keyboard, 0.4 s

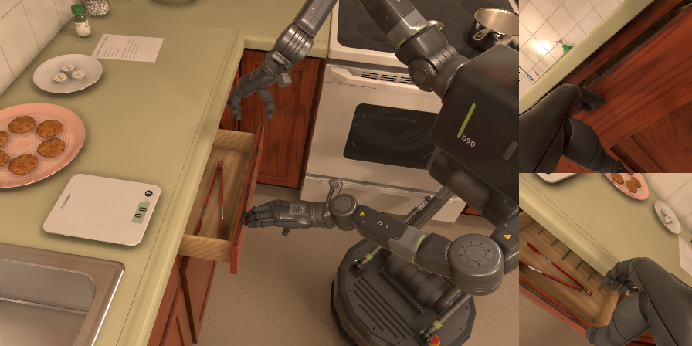R 19 726 859, 10 99 -1, -99 10 7, 65, tips 15 7 124, 21 87 125, 4 87 125, -12 87 122, -27 89 109. L 68 938 662, -48 87 8, 86 49 -13, 96, tips 15 12 123, 21 -104 125, 4 -105 125, -12 -107 122, -28 -104 102. Camera 998, 4 74 67, 100 -5 0

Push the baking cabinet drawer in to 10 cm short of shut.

L> a32 w5 index 0 -1 -1 middle 0 -1 0 ring 0 2 0
